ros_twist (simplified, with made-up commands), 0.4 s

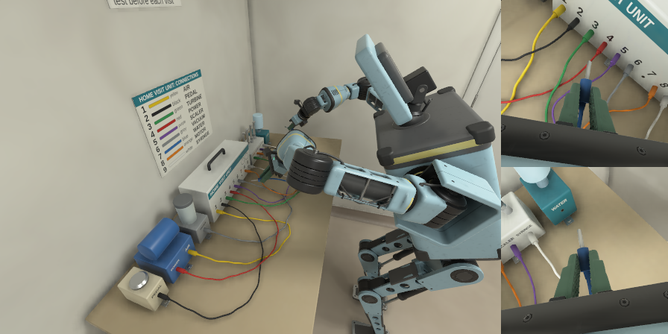R 594 -422 142, 57 -30 -76, -44 -90 1, 14. L 592 88 140, 61 17 -77, 42 -90 14, 14. Base. Camera 305 816 729, 35 -75 -56, -93 -37 -9

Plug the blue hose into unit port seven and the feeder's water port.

right_twist: {linear: {x: 0.133, y: -0.058, z: -0.080}, angular: {x: 0.00, y: 0.01, z: 0.63}}
right_gripper: {position: 0.000}
left_twist: {linear: {x: 0.133, y: -0.187, z: -0.079}, angular: {x: -0.07, y: -0.05, z: -0.62}}
left_gripper: {position: 0.000}
cmd_vel: {linear: {x: 0.000, y: 0.000}, angular: {z: 0.000}}
